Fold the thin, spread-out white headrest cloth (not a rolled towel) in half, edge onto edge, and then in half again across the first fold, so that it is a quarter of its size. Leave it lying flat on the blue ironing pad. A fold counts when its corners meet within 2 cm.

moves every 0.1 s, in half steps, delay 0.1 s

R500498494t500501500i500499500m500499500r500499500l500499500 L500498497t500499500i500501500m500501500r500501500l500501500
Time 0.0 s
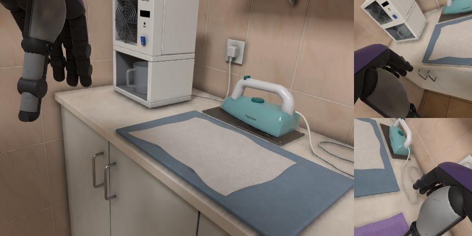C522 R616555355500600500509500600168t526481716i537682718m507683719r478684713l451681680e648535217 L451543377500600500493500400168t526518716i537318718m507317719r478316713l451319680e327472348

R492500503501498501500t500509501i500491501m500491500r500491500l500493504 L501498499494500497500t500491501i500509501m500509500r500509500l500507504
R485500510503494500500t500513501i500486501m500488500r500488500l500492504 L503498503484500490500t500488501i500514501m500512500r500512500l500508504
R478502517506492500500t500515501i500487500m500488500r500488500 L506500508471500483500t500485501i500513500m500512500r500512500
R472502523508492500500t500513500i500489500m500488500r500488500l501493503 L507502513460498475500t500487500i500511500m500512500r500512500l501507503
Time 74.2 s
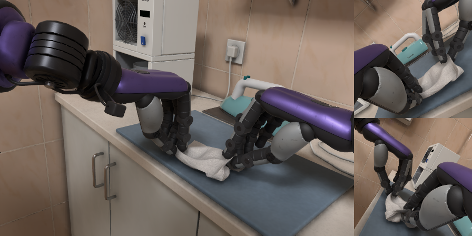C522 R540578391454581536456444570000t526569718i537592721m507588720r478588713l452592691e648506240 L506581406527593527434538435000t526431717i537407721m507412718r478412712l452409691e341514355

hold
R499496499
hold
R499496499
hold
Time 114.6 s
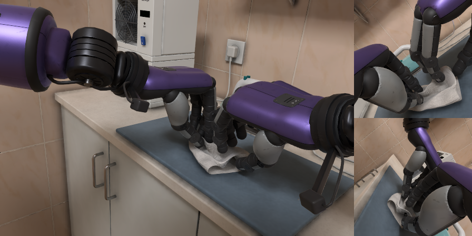C522 R539577393493582556438452562026t526556718i537608719m507608719r478609713l451613691e630458259 L523580417535590526428544446000t527432718i538408721m507408720r478411713l452408692e352516355

R539436491477500495500e462426488
R556446491473500493500e472448486
R571458493472500495500e493484487
R575466495473502496500e510512493
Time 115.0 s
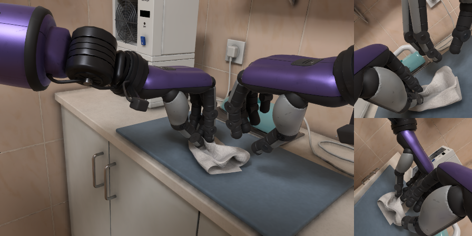C522 R547566391494590542436464568026t526556718i537608719m507609719r478609713l451613691e626445249 L522580417535590526428544446000t527432718i538408721m507408720r478411713l452408692e352515355

R578474495477502495500e518530501
R582480496482502493500e513528513
R578484497483502495500
R578486500484502493500
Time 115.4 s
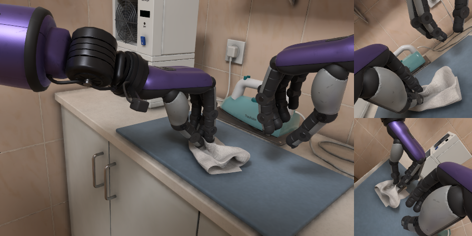C522 R563561389496597525435479573026t526556718i537608719m507609719r478609713l451613691e631450242 L523580417535590526428544446000t527432718i538408721m507408720r478411713l452408692e352516356

R571488502486502495500
R564492500489500495500
R552498501493500496500e494506538
R541498501496502496500e491500538
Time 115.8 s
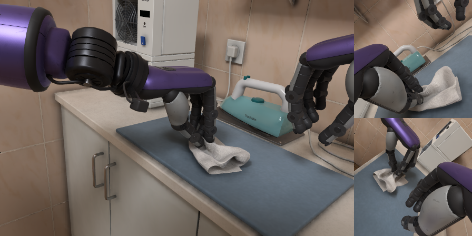C522 R578559389499599514434488574026t526556718i537608719m507609719r478609713l451613691e634455242 L523580417535590527428544446000t527432718i538408721m507408720r478411713l452408692e352516355

R523496500e489496537
hold
hold
hold
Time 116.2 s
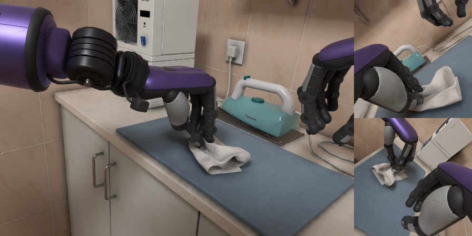C522 R584559389500599512434490575026t526556718i537608719m507609719r478609713l451613691e634455242 L523580417535590526428544446000t527432718i538408721m507408720r478411713l452408692e352516355

R501498496 L496492499
L492484503499500501500
L487476507
L485474507497500503500e503464500
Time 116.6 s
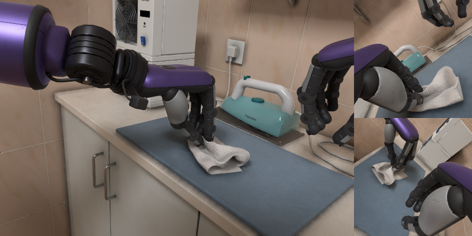C522 R584559389501599512434491575026t526556718i537608719m507609719r478609713l451613691e634454242 L522578417535590526428544446000t527432718i538408721m507408720r478411713l452408692e352514356

L480476506
L479472507499502504500
L477476506
L476476507497500503500
